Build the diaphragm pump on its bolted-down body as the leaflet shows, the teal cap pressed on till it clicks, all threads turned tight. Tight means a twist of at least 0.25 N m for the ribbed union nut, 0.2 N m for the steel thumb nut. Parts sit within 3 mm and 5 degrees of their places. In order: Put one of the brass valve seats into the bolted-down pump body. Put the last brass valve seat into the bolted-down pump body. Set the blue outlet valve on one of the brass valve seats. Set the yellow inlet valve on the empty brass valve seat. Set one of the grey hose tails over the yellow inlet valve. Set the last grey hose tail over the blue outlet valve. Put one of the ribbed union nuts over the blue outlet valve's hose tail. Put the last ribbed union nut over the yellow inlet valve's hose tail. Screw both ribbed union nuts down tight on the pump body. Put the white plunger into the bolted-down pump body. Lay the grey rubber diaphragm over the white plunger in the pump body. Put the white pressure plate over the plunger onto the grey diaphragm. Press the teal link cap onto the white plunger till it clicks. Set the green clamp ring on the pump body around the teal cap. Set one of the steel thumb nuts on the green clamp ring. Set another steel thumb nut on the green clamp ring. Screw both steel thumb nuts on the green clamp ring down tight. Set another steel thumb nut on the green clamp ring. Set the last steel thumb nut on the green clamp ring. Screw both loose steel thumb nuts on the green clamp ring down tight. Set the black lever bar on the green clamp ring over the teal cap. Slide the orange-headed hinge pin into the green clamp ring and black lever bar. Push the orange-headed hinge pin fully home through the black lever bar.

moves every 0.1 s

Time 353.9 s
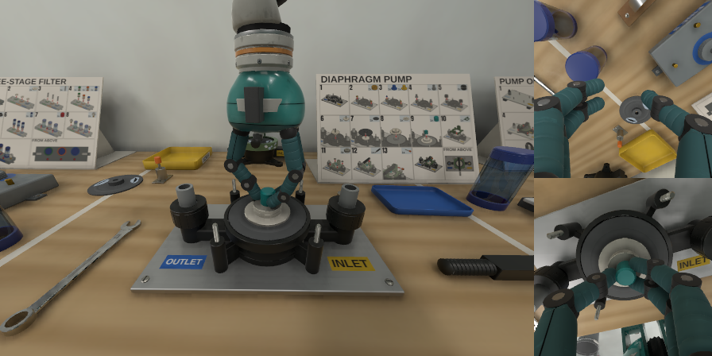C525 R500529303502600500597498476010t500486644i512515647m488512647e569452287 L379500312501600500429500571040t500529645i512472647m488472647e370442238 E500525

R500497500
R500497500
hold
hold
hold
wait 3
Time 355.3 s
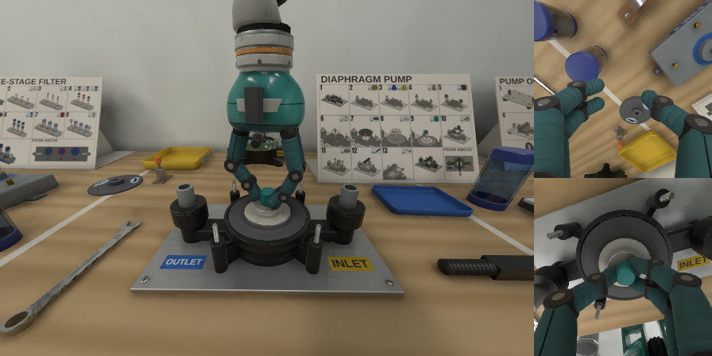C525 R500530303502600500597498476010t500486644i512515647m488512646e568452287 L379500312501600500429500571040t500529645i512472647m488472647e370442238 E500525

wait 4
R501500500t500518492
Rt500509496i500491497m500492497
Rt500499500i500500501m500501500
Rt500499500i500502500m500502500
Rt500498500i500503500m500503500
Rt500497500i500504500m500504500
R500498500t500492500i500507499m500509500
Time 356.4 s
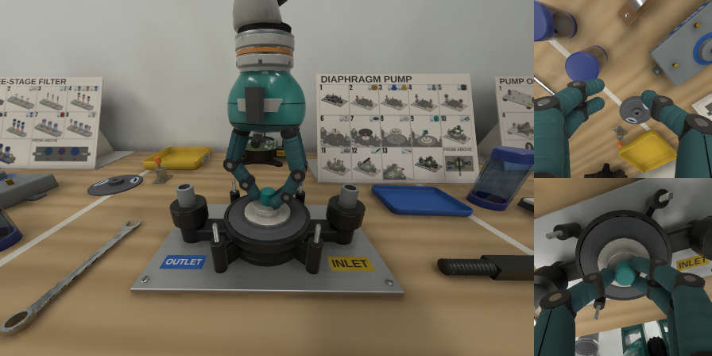C525 R500529303502600500597498476018t500482645i512518647m488516647e569452287 L379500312501600500429500571040t500529645i512472647m488472647e370442238 E500525

R500484500t500491500m500509499
R501469500t500495501i500503500m500505500
R505457501t500490501i500509500m500509500
R513454502500498500500t500493500
R530466507500497500500
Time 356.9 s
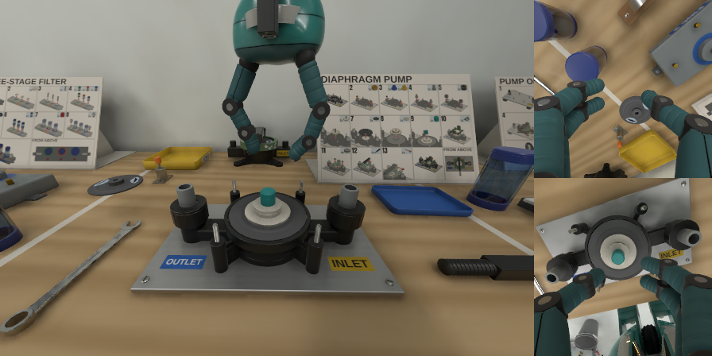C525 R504510304501600501598499478041t500470646i512528647m488528647e573443285 L379500312501600500429500571040t500529645i512472647m488472647e370442238 E500525

R547484511500497499500t500498500i500503500
R555493512500497500500
R557494512500497500500
R556495512500497499500e540498480
R556495512500497499500e536497478
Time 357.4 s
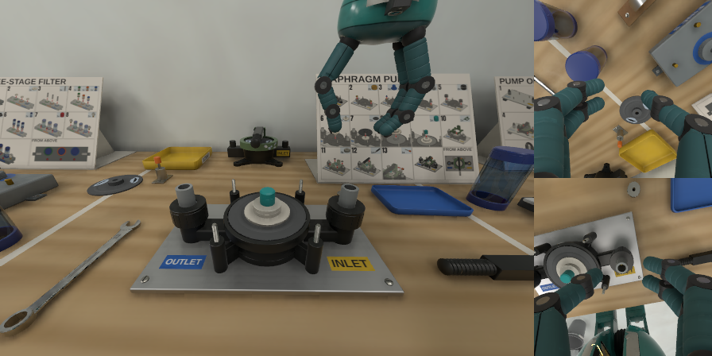C525 R531506310501600501599499483044t500469646i512530647m488530647e596442276 L379500312501600500429500571040t500529645i512472647m488472647e370442238 E500525

R556495512500497500500
R556495512500497500500
R556496512499497499500
R556495512500497499500
R556495512500497500500
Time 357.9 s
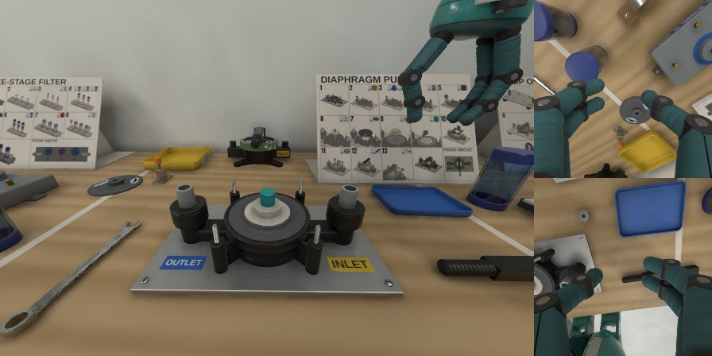C525 R565504317501600500599499489044t500469646i512530647m488530647e613443263 L379500312501600500429500571040t500529645i512472647m488472647e370442238 E500525

R556495512500497500500
R556495512500497499500e514499484
R556495511500497499500e511498486
R555495511500497500500
R555495511500497500500
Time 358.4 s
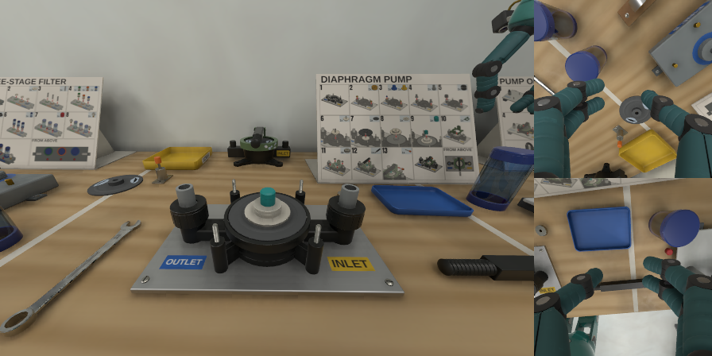C525 R595501324500600500600500495044t500469646i512530647m488530647e621444255 L379500312501600500429500571040t500529645i512472647m488472647e370442238 E500525

R553496511500497499500
R550496510500497499500
R541497509500497499500
R531497506
R516499503
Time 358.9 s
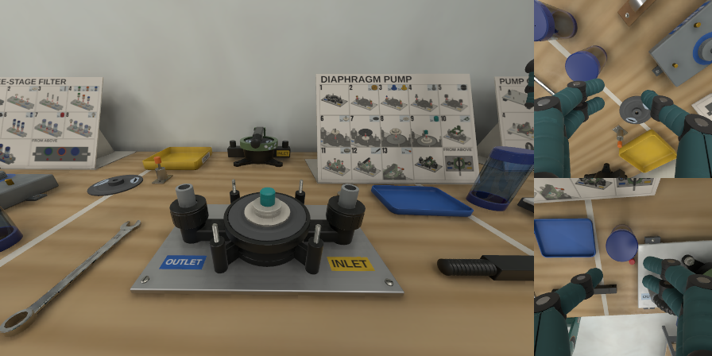C525 R617499328500600500600500500044t500469646i512530647m488530647e621446255 L379500312501600500429500571040t500529645i512472647m488472647e370442238 E500525

hold
hold
hold
hold
B501498500
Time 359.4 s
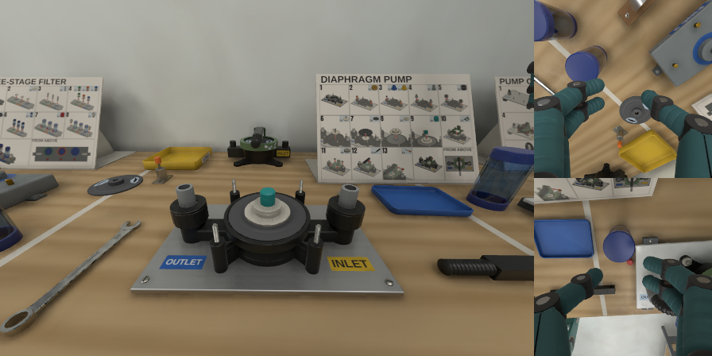C525 R618499329501600500600499500044t500469646i512530647m488530647e621446255 L379500312501600500429500571040t500529645i512472647m488472647e370442238 E500525

B502494500
R501500501 B503490500
B504486500
B505481500
B507478500
